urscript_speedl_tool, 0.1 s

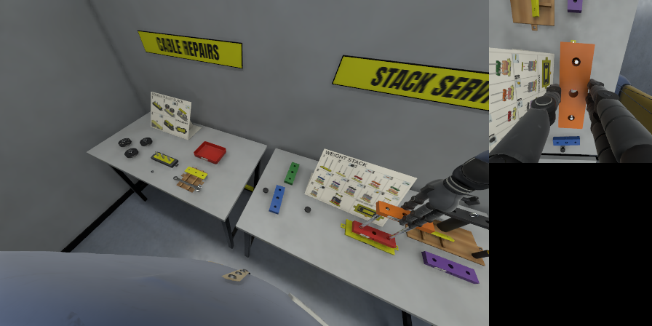R 640 609 275, -2 100 0, -43 -1 -90, 48, tips 0 -30 190, 15 41 192, -15 41 192. Base. Camera 891, -1 75 66, 100 1 0

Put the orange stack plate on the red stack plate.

speedl(in_tool([0.006, -0.010, 0.096, -0.10, -0.03, 0.00]), a=5)
rq_move(199)
set_thumb([0.000, -0.010, 0.020])
set_index([0.000, 0.000, 0.000])
set_middle([0.000, 0.000, 0.000])
set_base([0.000, 0.000, 0.00])
